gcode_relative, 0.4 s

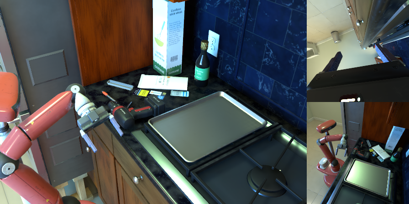R 246 -66 967, 14 -86 -48, 98 5 18, 101. Camera -78 -892 1770, 43 68 -59, 84 -54 -1

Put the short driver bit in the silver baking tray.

G91 G1 X38.3 Y51.0 Z20.9 A21.5 B-13.0 C-5.5 S83.1
